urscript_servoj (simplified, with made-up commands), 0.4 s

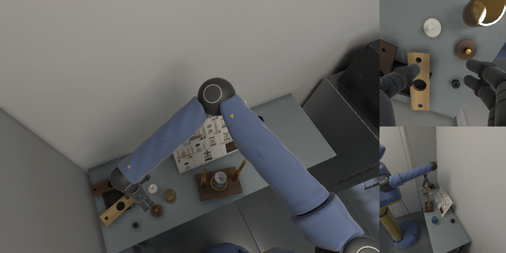R joints 100 1 -118 99 -61 6 -2, 656 162 157, 0 0 -100, -99 -15 0, 75, tips 0 -50 177, 15 48 178, -15 48 178. Torso joints 878. Base. Camera 322 87 1342, 39 -25 -89, -56 -83 -1
servoj([1.7510, 0.0262, -2.0569, 1.7343, -1.0675, 0.1000, -0.0310])
rq_move(129)
set_thumb([0.000, -0.050, 0.177])
set_index([0.015, 0.048, 0.178])
set_middle([-0.015, 0.048, 0.178])
set_torso([0.878])
set_base([0.000, 0.000, 0.0000])

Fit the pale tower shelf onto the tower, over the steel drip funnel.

servoj([1.6780, -0.1246, -2.0822, 1.5030, -1.0455, 0.1276, -0.0789])
rq_move(128)
set_index([0.015, 0.049, 0.178])
set_middle([-0.015, 0.049, 0.178])
set_torso([0.876])
